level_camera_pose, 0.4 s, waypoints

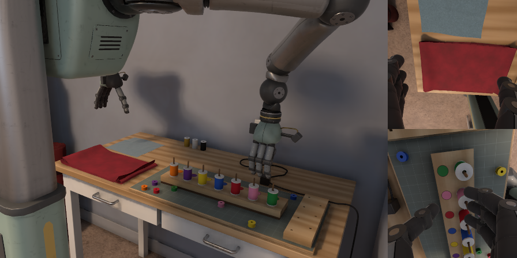R 223 371 865, -2 100 -3, -54 -4 -84, 40, tips 0 -28 145, 23 25 146, 0 29 147, -23 24 147. L -327 288 1270, 0 100 0, 85 0 -53, 126, tips 0 76 145, 23 -74 147, 0 -74 147, -23 -74 147. Base. Camera 501, 1 28 96, 100 -3 0
R556593466498600497446496416040t500500500i500500500m500500500r500500500 L418572568500600500585500447126t500500500i500500500m500500500r500500500 B500500500

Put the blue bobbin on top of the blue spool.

R577599474497600497428496430040t500498500i500502500m500499500r500504500 L419572568500600500585500447126
